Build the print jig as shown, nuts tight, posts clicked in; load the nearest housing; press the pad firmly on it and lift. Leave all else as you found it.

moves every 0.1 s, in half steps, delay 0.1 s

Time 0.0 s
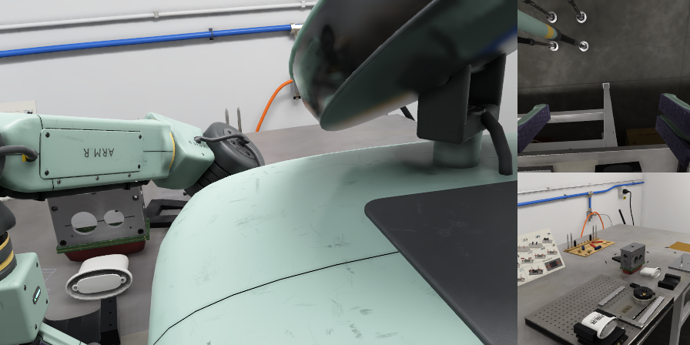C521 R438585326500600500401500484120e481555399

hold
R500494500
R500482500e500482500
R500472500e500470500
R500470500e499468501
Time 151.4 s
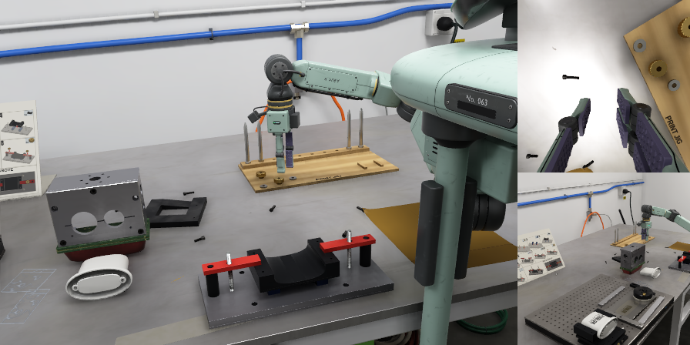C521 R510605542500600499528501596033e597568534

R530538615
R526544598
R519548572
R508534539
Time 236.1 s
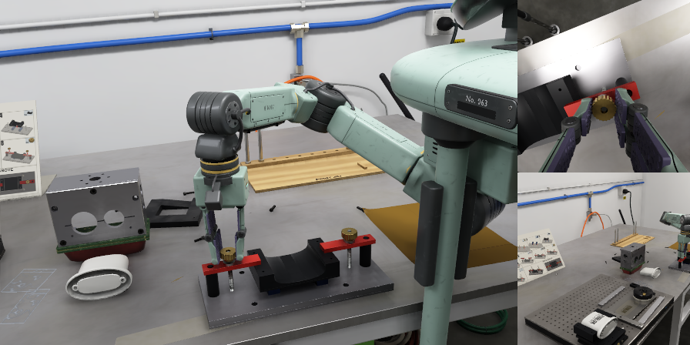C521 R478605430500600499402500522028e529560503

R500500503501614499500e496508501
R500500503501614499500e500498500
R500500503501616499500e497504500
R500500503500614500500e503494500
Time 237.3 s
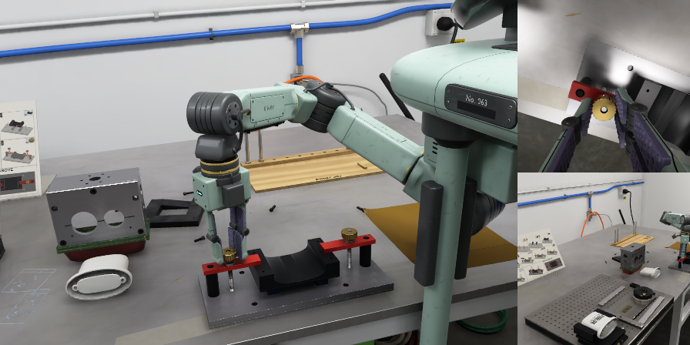C521 R478605430500600500589500546028e529560503

R500500503500606500500
R500500503500570500500
hold
R500500503500506500500
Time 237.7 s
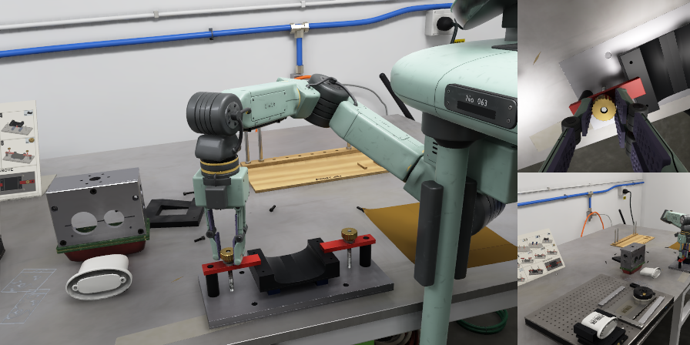C521 R478605430500600500598500479028e531556503

hold
hold
R500500503500500500510
hold
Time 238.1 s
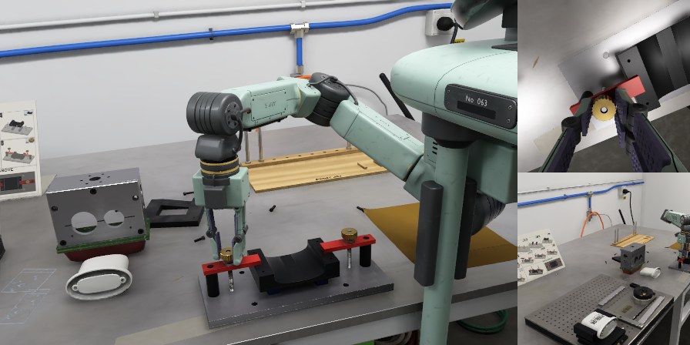C521 R478605430500600500597500477028e531556503

hold
hold
R500500497500492500500
R501500499500456500500
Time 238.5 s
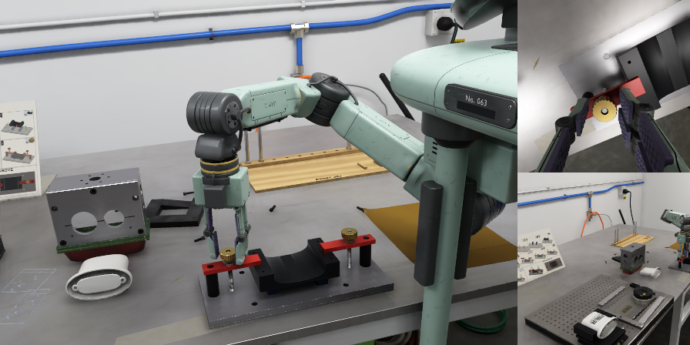C521 R478605431500600500597500476038e531556503

R500500500500414500500e481536506
R500500500500392500500
R500500500500386500500
R501500499500388500500e479542500
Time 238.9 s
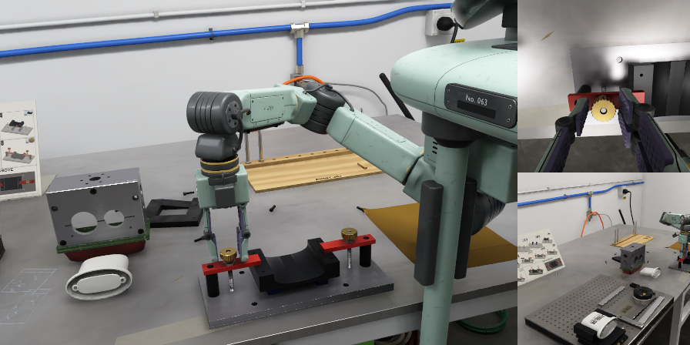C521 R478605431500600500596500527038e528562504

R500500500500386500500
R499502499500386500500e493512498
R499500499500388500500
R500500500501388501500e500498500
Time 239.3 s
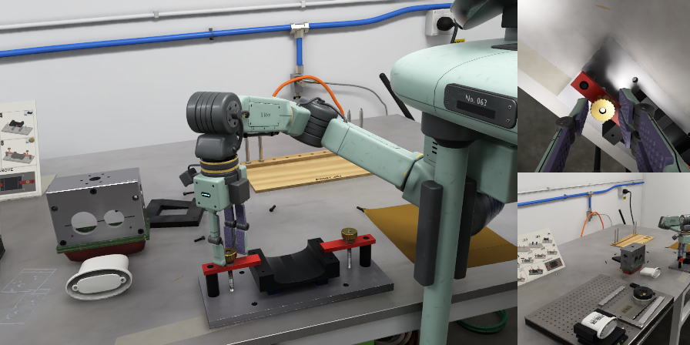C521 R478605431500600499547500588038e525568504

R500500500500386500500e500500500
R501500501500390500500e503494500
R501500499500388500500e501496499
R500500500500386500500
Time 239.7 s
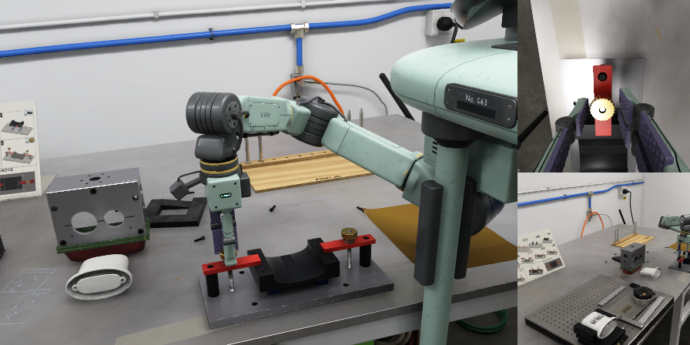C521 R478605431500600500469500595038e525568504

R500500500500386500500e500500500
R500500500500388500500
R500500500500388500500e503492500
R500500500500388500500
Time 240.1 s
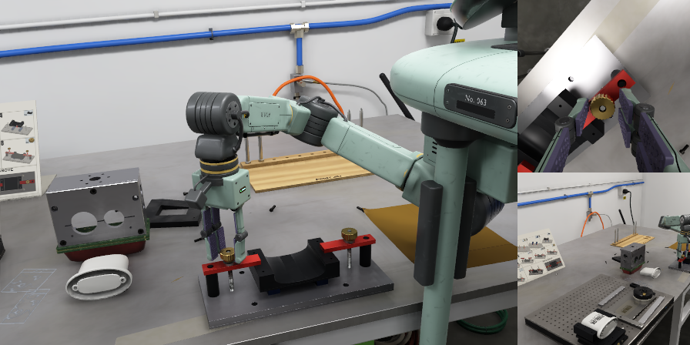C521 R478605431500600500409500542038e525569504

R499500501500388500500e506490500
R500500500500386500500
R500500500500390500500e503496500
R500500500500390500500e501498501
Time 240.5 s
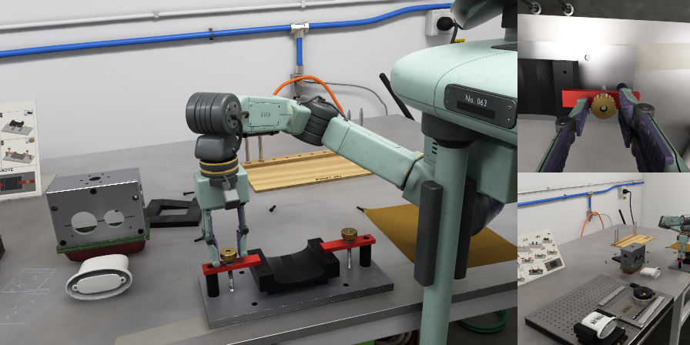C521 R478605431500600500407500463038e525568504

R501500501500390500500e499504501
R500500500500386500500e500500500
R500500500500388500500
R500500500500386500500e503494500
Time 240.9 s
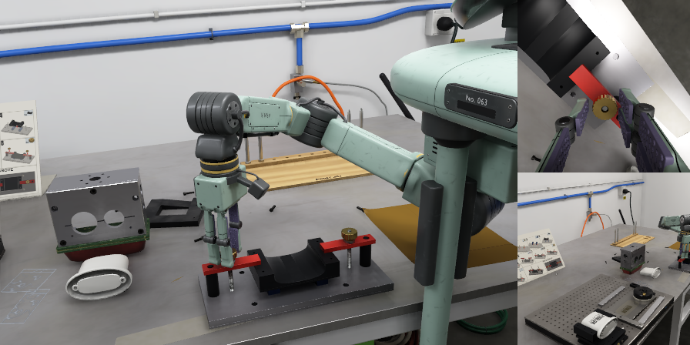C521 R478605431500600500462500408038e525569504

R500500500500388500500
R500500500501388501500e493514498
R500500500500394500500e499502499
R500500500500432500500e506486500
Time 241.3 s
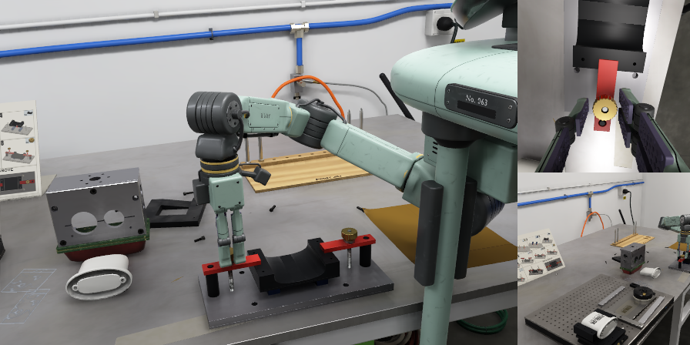C521 R478605431500600500541500409038e524570504

hold
hold
R499502501500500500483
hold
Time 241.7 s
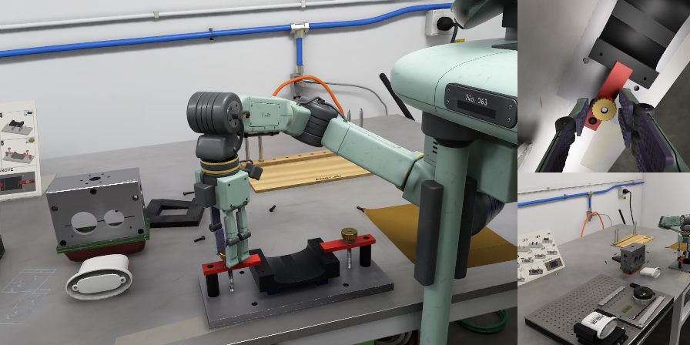C521 R478605431500600500566500425038e525569504

R500500500
hold
hold
hold
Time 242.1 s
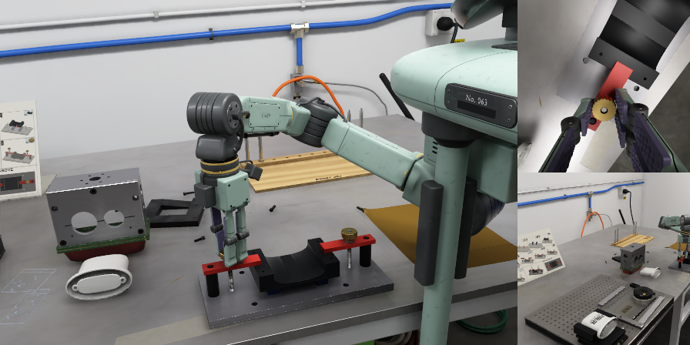C521 R478605430500600500567500425028e525569504

R499500501500508500500
R499500501500546500490
R499500501500588500500
R499500501500608500500
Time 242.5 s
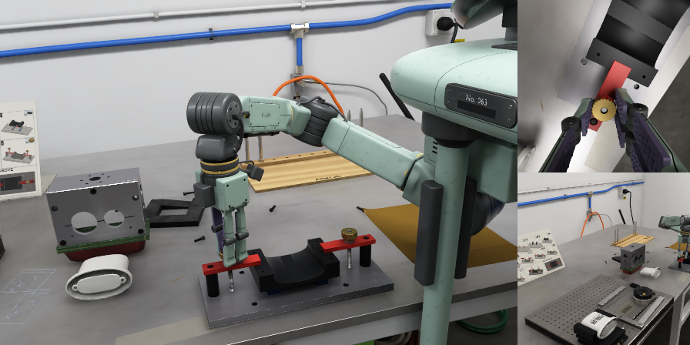C521 R478605430500600500557500418028e525568504

R499500501500614500500
R499500501500616500500e514472498
R499500501500616500500e509482498
R497500503500614500500e501496499
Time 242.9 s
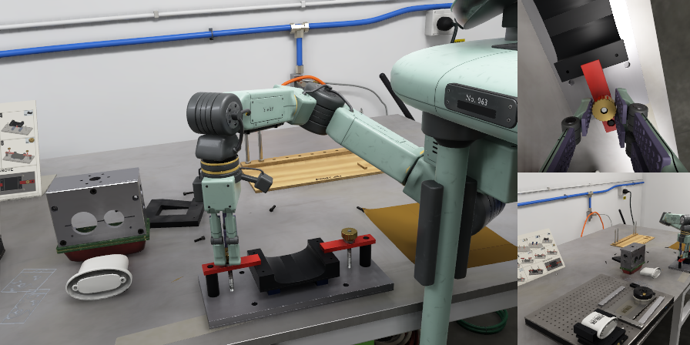C521 R478605430500600500481500402028e529561503

R497500503500616500500e501496499
R497500503500616500500e500502500
R497500503501612501500e501496499
R497500503503612500500e500500500
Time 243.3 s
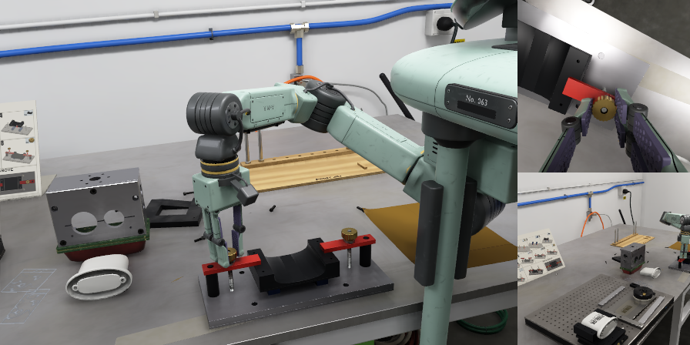C521 R478605430500600499416500446028e529560503

R498500504500616500500e500498500
R498500504500616500500e500500500
R498500504501616499500e501496499
R498500504501614499500e499500499
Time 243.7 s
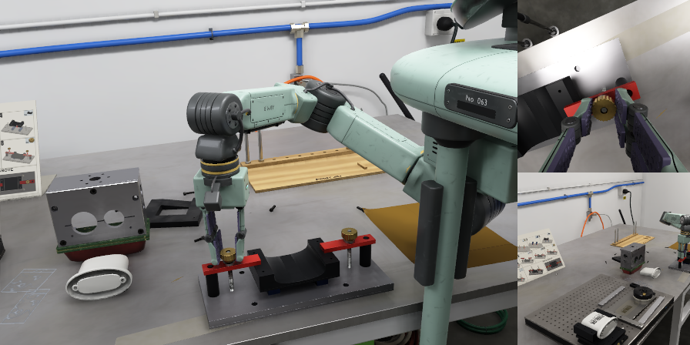C521 R478605430500600499403500524028e529560503

R498500504501614499500e501496499
R498500504500612500500e500500500
R501500504500614500500e501500501
R501500504501614499500e496508501
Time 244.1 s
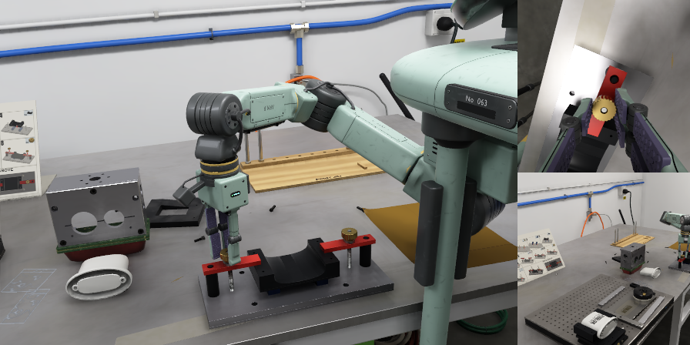C521 R478605430500600499451500587028e529560503

R501500504501614499500e500498500
R500500503500616500500e499504501
R500500503500614500500e503496500
R500500503500614500500e499506501
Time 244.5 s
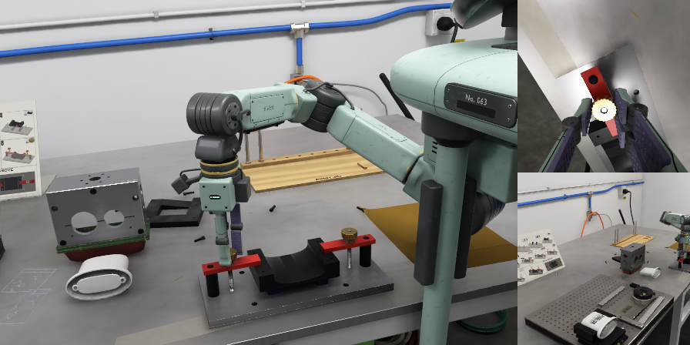C521 R478605430500600500529500596028e529560503

R500500503500614500500e503496500
R501500501500614500500e500502500
R501500501500614500500e504492499
R501500501500616500500
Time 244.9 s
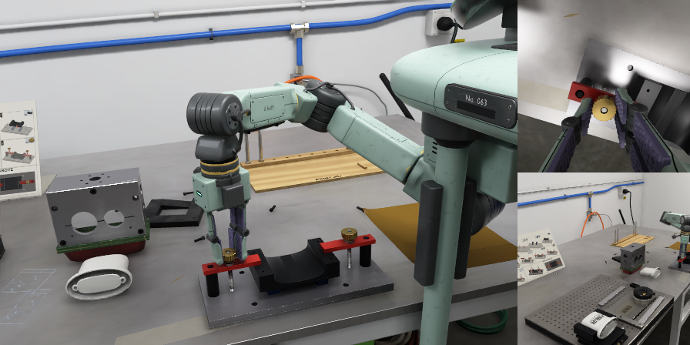C521 R478605430500600500589500545028e529560503

R501500501500606500500e513476496
R501500501500568500500
R501500501500526500500
hold
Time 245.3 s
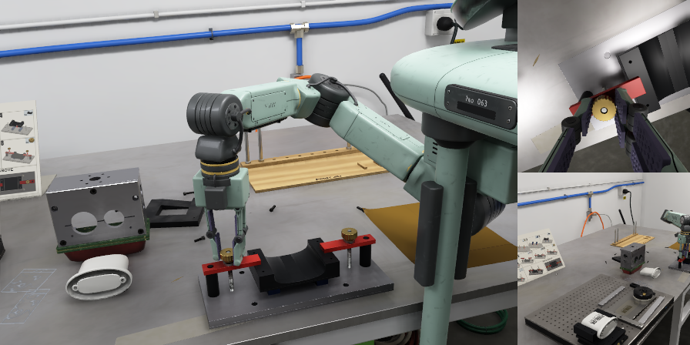C521 R478605430500600500597500477028e531556503

hold
R500498500500500500510
hold
hold
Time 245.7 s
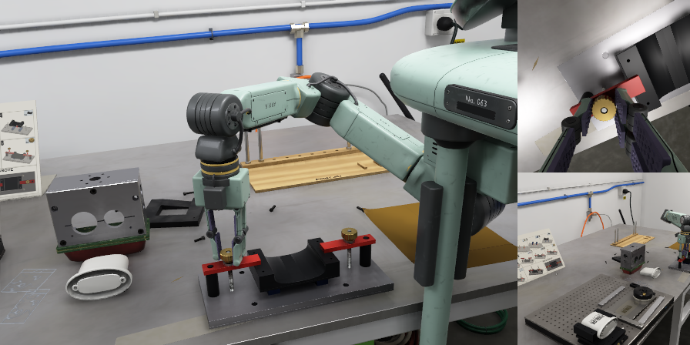C521 R478605430500600500597500475028e531556503

R500500500
R500502500500492500500
R500502500500454500500
R500500500500412500500e480538507
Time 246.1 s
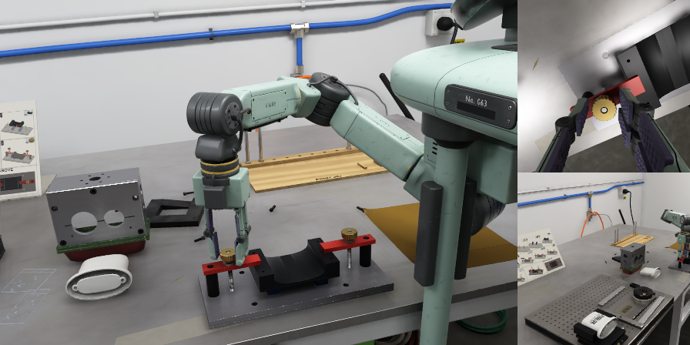C521 R478605431500600500597500476038e531556503

R500500500500390500500
R500500500500390500500
R500500500500388500500e479542500
R500500500500388500500
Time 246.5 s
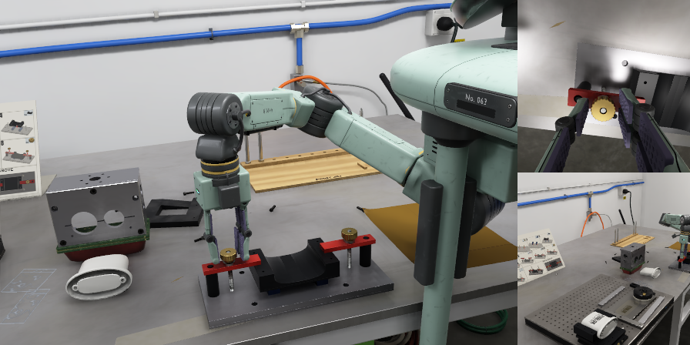C521 R478605431500600500589500545038e527564504

R500502500500388500500e493512498
R500500500500388500500
R500498500501388501500e500498497
R499500499500386500500e500498497
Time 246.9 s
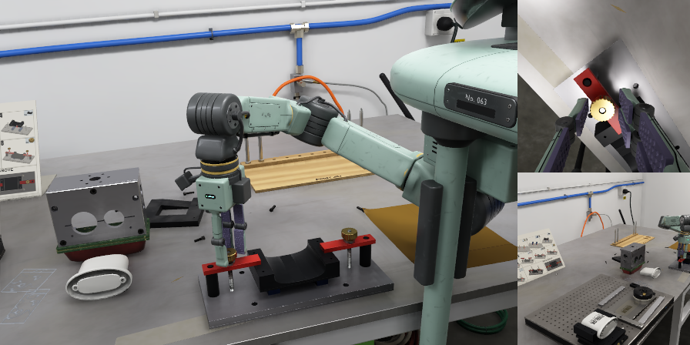C521 R478605431500600500529500596038e525569504

R500500500500388500500e503492500
R500500500500386500500e500496500
R500500500500386500500e497504500
R500502500500388500500e500502500
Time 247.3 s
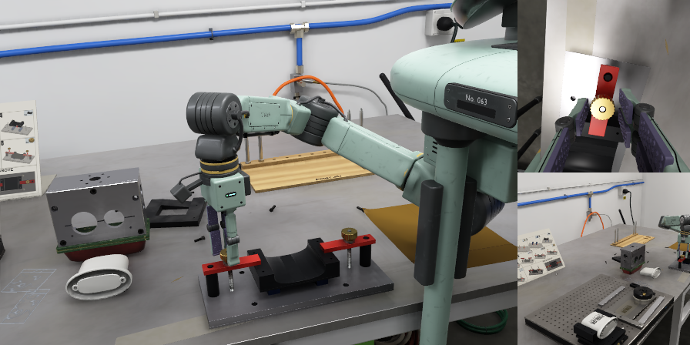C521 R478605431500600500450500587038e525568504

R500500500500386500500
R501500501500388500500e503496500
R500500500500386500500
R500500500500388500500e506488500
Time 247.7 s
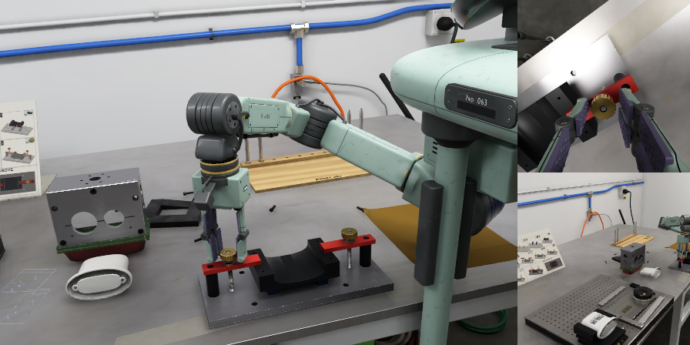C521 R478605430500600500403500523038e525569504

R500500500500388500500
R500500500500388500500e503494500
R500500500500388500500e500500500
R500498500500388500500e499500499
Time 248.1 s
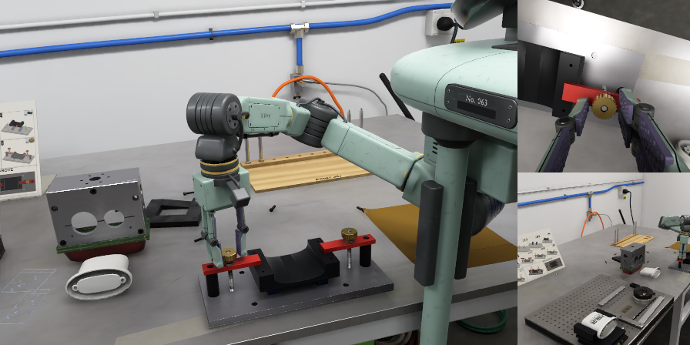C521 R478605430500600500416500445038e525569504

R500500500500386500500e500500500
R500500500500386500500e500500500
R500500500500386500500e503494500
R500500500500388500500
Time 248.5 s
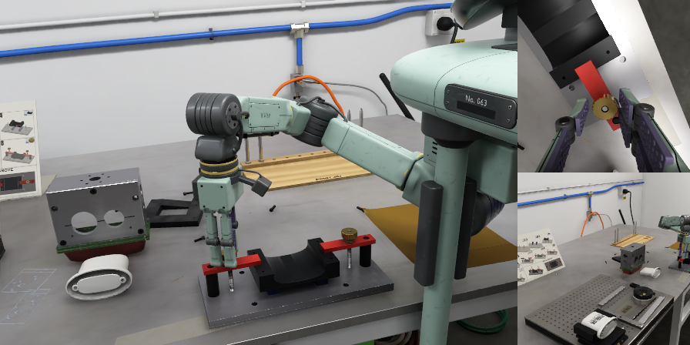C521 R478605431500600500482500402038e525568504

R500500500500386500500
R500500500500394500500e499504501
R500500500500432500500e507486502
R500500500501474501500
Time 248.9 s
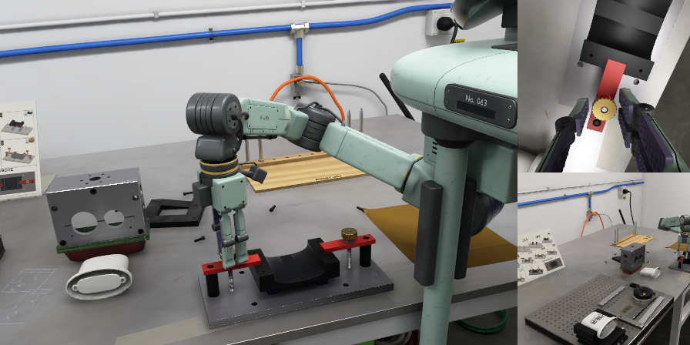C521 R478605431500600500558500418038e524570504

R500502500
R500500500500500500483
hold
R500500500
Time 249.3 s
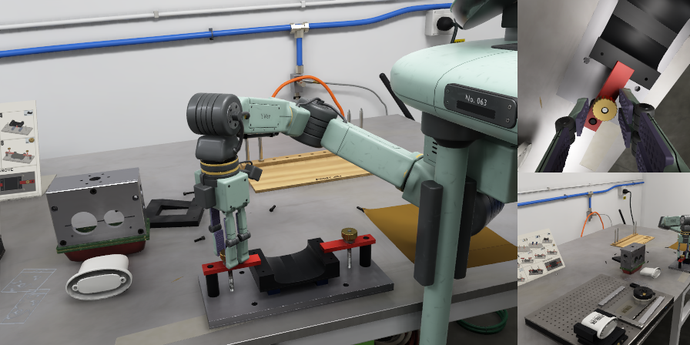C521 R478605431500600500567500426037e525569504

hold
hold
hold
R499500501500508500500
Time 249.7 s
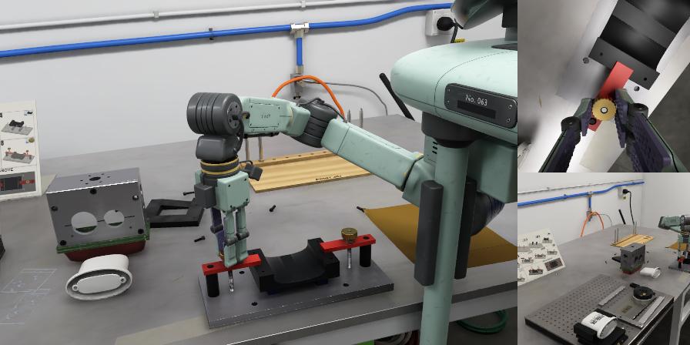C521 R478605430500600500567500426028e525569504

R499500501500546500490
R499500501500588500500
R499500501500610500500
R499500501500614500500e521454497
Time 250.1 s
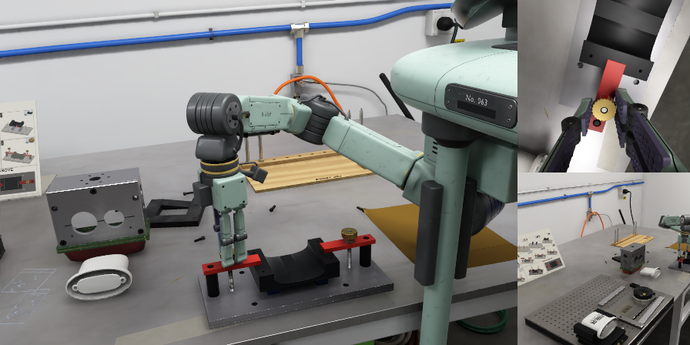C521 R478605430500600500541500409028e526566504

R499500501500614500500e520460495
R499500501501616501500e509482498
R499500501501616501500e497504500
R497500503500614500500e497502500
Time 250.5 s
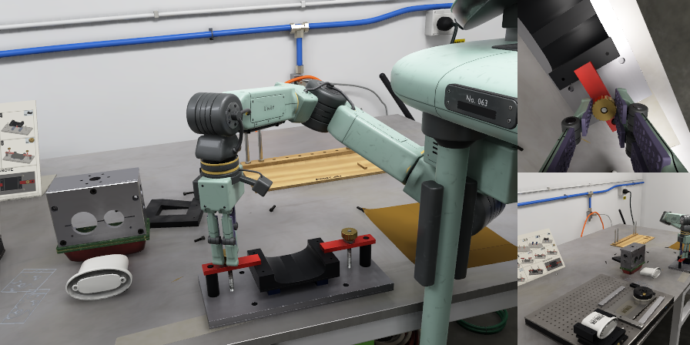C521 R478605430500600500463500407028e529560503

R497500503500612500500e499500499
R497500503501616499500e501496499
R497500503503616500500e499500499
R498500504503614500500e501498499
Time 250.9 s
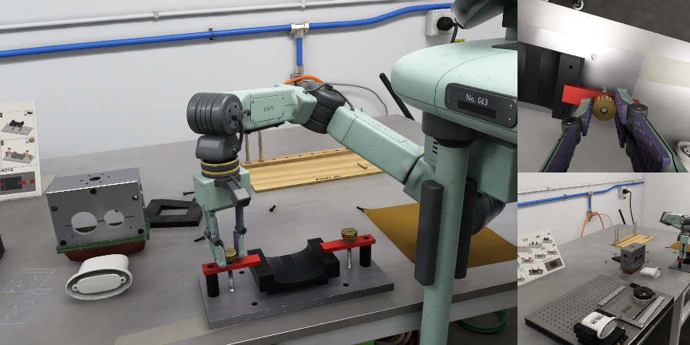C521 R478605430500600499407500464028e529560503

R498500504500614500500e500500500
R498500504500612500500e503496500
R498500504501616499500e500500500
R498500504501616499500e501498499
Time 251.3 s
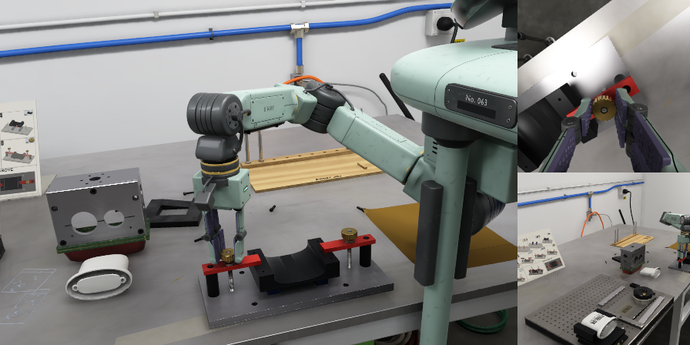C521 R478605430500600499409500542028e529560503

R498500504501616499500e500500500
R501500504500614500500e501498501
R501500504500614500500e501500501
R501500504501616499500e503496500
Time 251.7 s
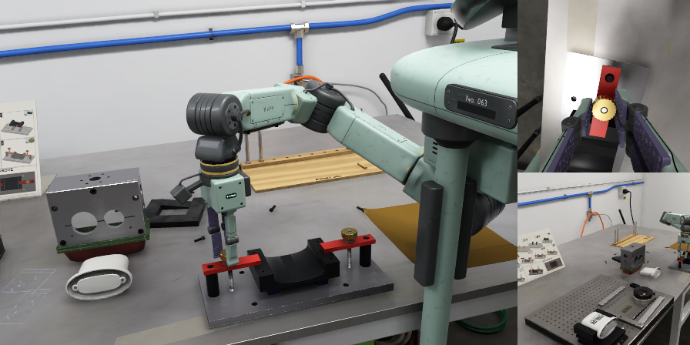C521 R478605430500600500468500595028e529560503

R501500504501614499500e500500500
R500500503500614500500e500498500
R500500503500612500500e496508501
R500500503500616500500e500500500
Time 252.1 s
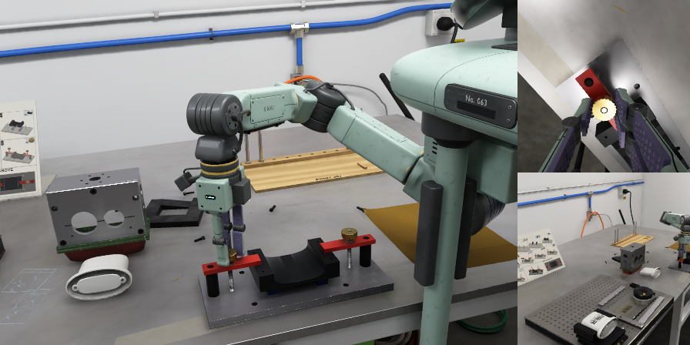C521 R478605430500600500547500588028e529560503

R501500501500616500500e499504501
R501500501500614500500e503494500
R501500501500614500500
R501500501500604500500
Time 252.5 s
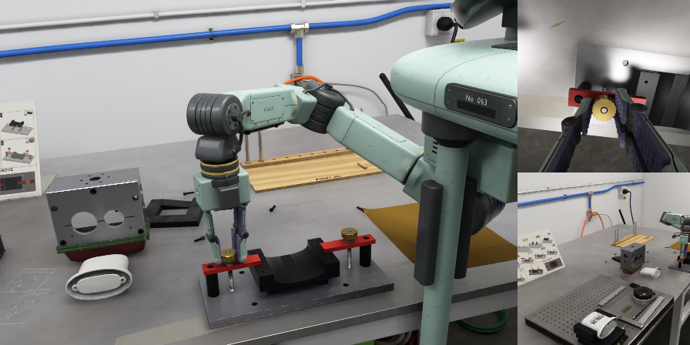C521 R478605430500600500597500525028e529560503

R501500501500570500500
hold
R500500500500504500500
hold
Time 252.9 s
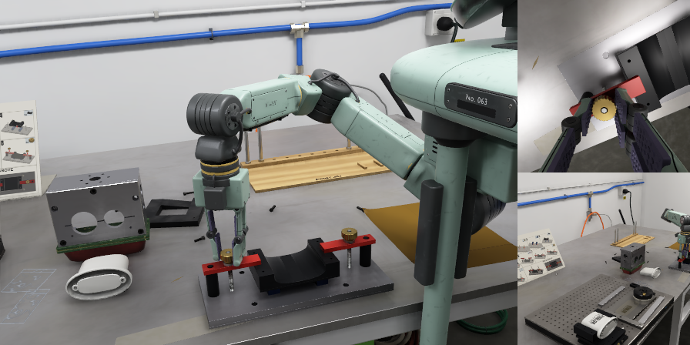C521 R478605430500600500597500476028e532554502

R500500500500500500510
hold
hold
hold
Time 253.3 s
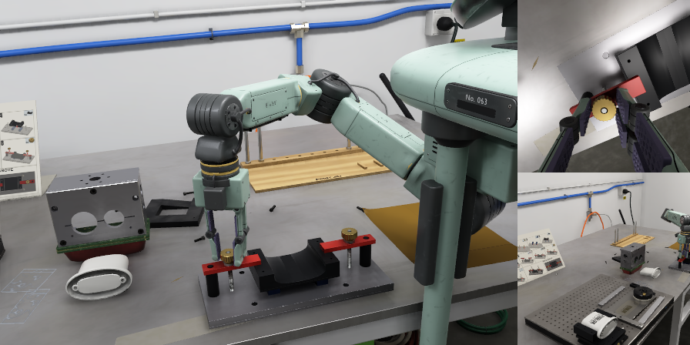C521 R478605431500600500597500476034e532554502

R500500500500492500500
R500500500500456500500e488524505
R500500500500414500500
R500500500500392500500
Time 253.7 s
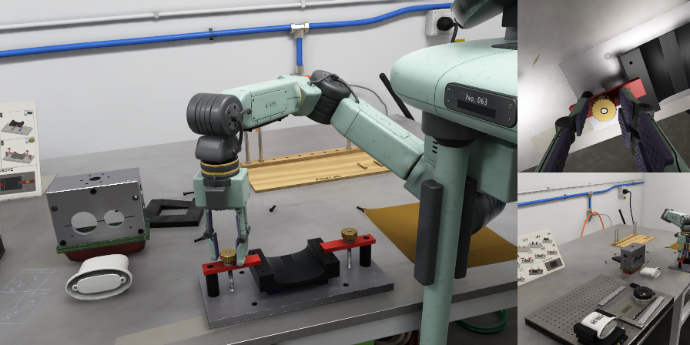C521 R478605431500600500599500488038e531556503

R500500500500390500500
R500500500500386500500e479544503
R500502500500390500500
R500502500500388500500
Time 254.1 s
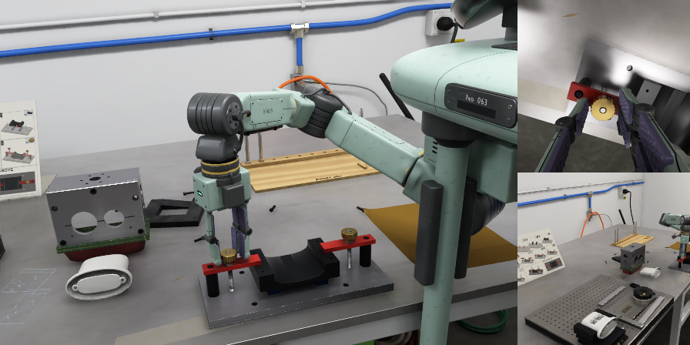C521 R478605431500600500578500562038e527565504

R500500500500388500500e496506498
R500500500500390500500
R500500500501390501500e501494499
R500500500500386500500
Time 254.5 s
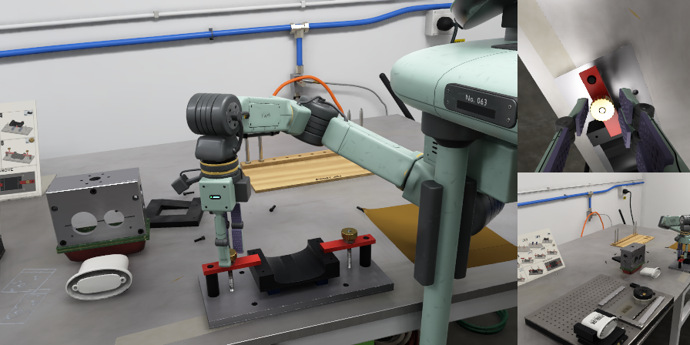C521 R478605431500600500510500600038e525569504

R500500500500386500500e501496499
R500500500500388500500e501496499
R500500500501388501500
R501498499500388500500e500500500
